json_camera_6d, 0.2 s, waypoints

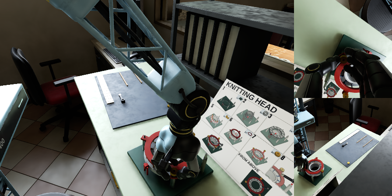R 87 226 574, 0 82 57, -82 -33 47, 18, tips 0 -20 175, 30 12 175, 0 22 178, -30 13 176. Base. Camera 632, 0 -82 -57
{"arm": {"position": [0.087, 0.226, 0.574], "rotation": [-0.570, 0.470, -0.674, -0.821, -0.327, 0.467], "gripper": 0.018, "thumb": [0.000, -0.020, 0.175], "index": [0.030, 0.012, 0.175], "middle": [0.000, 0.022, 0.178], "ring": [-0.030, 0.013, 0.176]}, "base": [0.000, 0.000, 0.000]}

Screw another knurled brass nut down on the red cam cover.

{"arm": {"position": [0.084, 0.225, 0.575], "rotation": [-0.994, 0.063, -0.086, -0.107, -0.565, 0.818], "gripper": 0.004, "thumb": [0.000, -0.013, 0.173], "index": [0.030, 0.014, 0.176], "middle": [0.000, 0.012, 0.176], "ring": [-0.030, 0.015, 0.176]}, "base": [0.000, 0.000, 0.001]}
